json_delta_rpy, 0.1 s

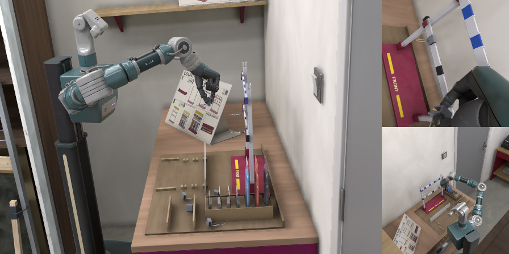R 605 -148 368, 13 -22 -97, 61 78 -10, 0, tips 16 37 124, 16 59 125, 6 45 63, -10 43 56, -22 42 51. Base. Camera 1059 -1730 903, -30 88 -36, 95 29 -8

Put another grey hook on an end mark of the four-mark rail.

{"arm": {"position": {"x": 8.6, "y": -1.5, "z": 5.2}, "rotation": {"roll": -0.2, "pitch": 0.3, "yaw": -4.2}}}
